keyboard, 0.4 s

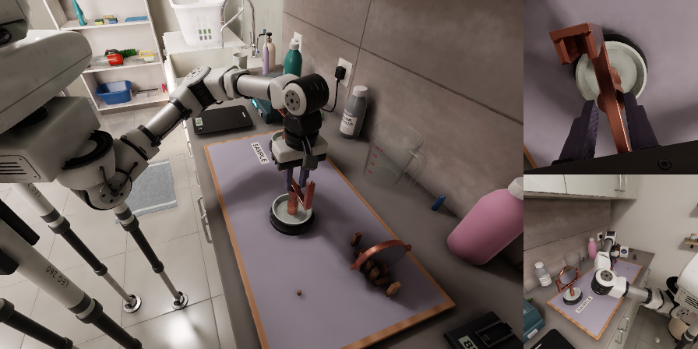R 76 427 436, -1 100 -1, -95 -1 -32, 28. Base. Camera 572, -1 67 74, 100 1 0

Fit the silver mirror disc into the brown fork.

> d1 r37
